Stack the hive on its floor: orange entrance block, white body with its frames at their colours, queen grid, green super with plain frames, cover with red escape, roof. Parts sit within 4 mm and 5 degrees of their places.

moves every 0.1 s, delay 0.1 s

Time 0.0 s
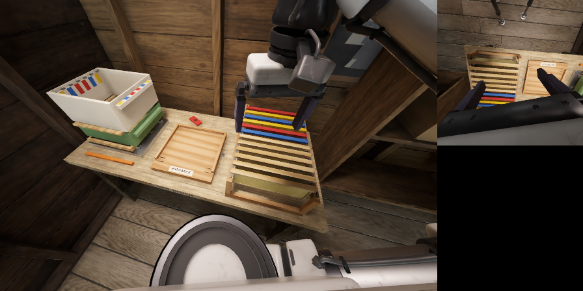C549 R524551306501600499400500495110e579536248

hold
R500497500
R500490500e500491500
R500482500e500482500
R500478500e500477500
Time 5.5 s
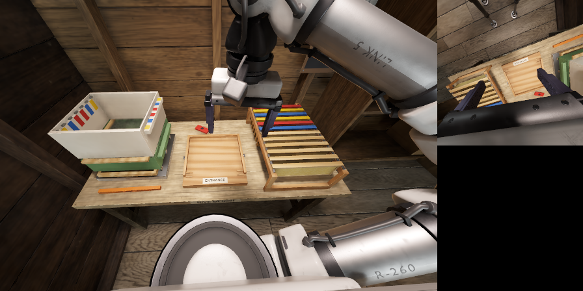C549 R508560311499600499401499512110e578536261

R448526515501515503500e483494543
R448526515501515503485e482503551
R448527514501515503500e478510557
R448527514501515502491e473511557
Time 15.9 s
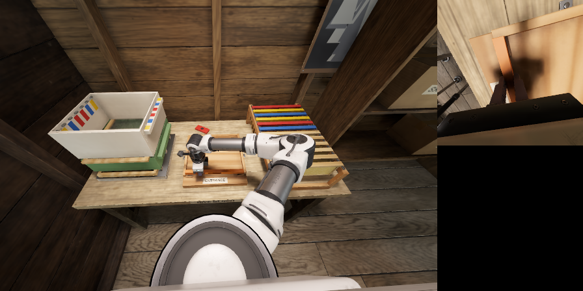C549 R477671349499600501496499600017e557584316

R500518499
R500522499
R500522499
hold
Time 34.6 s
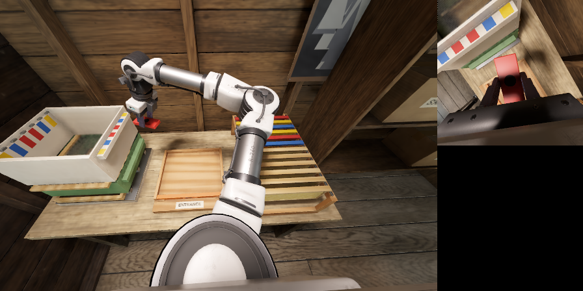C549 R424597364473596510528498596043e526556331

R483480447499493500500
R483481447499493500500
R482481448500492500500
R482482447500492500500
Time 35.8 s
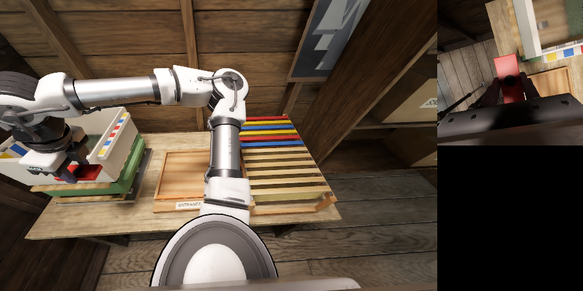C549 R403590300471596501498498600043e503548333

R496555487500498500500
R498557494
R499558498
R500558500
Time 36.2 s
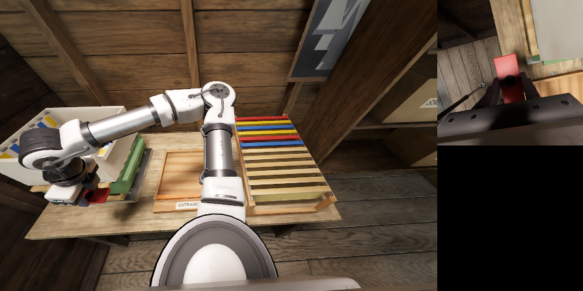C549 R401613294471596500495498600043e498556335

R500558500
R500557500
R500557500
R500557501
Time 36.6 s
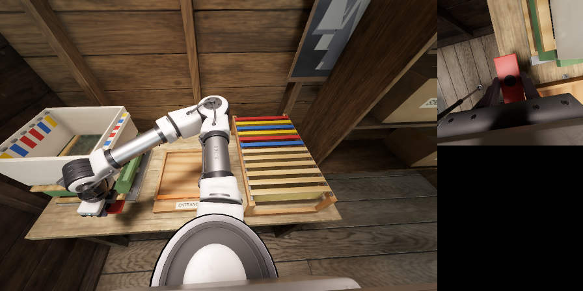C549 R401638294471596500495499600043e496568337

R500558501
R500558501
R500556500
R500546500
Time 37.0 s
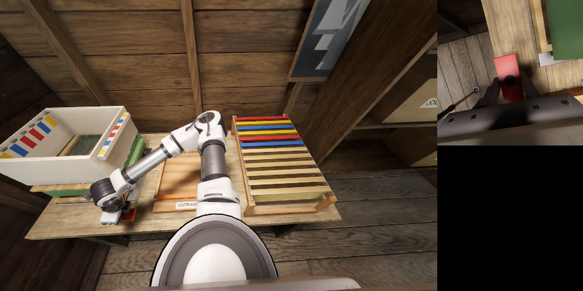C549 R401662294471596500495499600043e494581337

R501536500
R500524500
R500516500
R500508500
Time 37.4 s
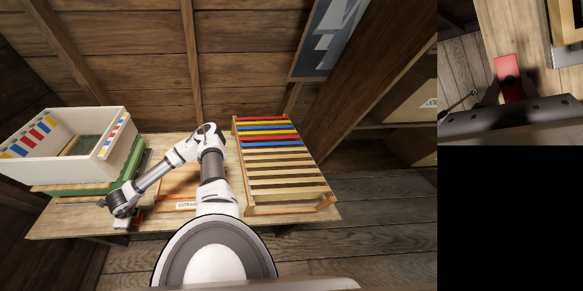C549 R401678294471596500495499600043e492591336

hold
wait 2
R500500500500500500517
hold
hold
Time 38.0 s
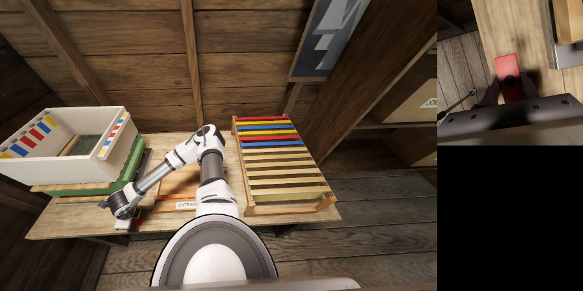C549 R402680294471596500495498600043e492593336

hold
hold
hold
R500493500
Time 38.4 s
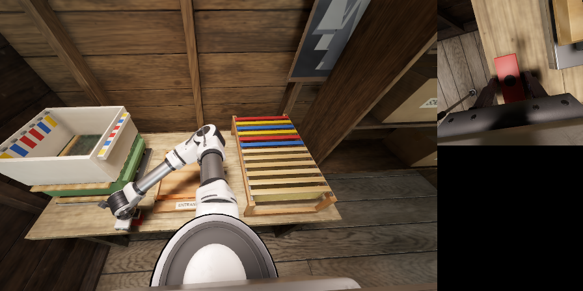C549 R402680294471596500495498600060e492593336

R500480500
R500465501
R500454500
R500448500
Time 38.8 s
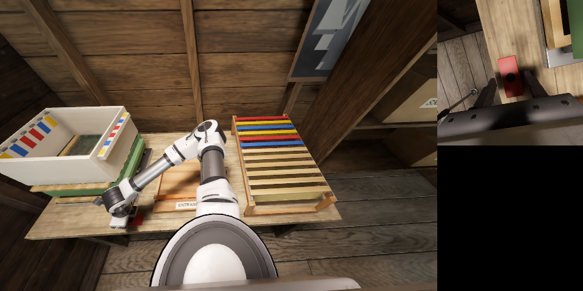C549 R401670294471596500495498600060e493588336

R500445500
R500445500
R500445500
R500446500
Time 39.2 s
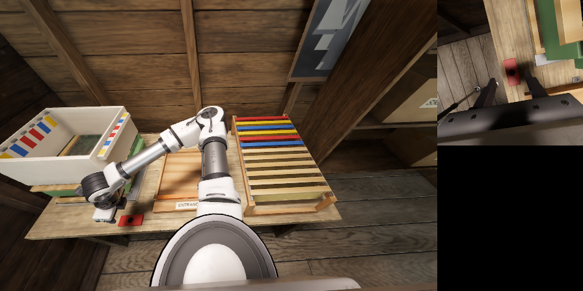C549 R401647294471596500495498600060e495575337

R500445500
R500445500
R499445500
R496446502500500499500
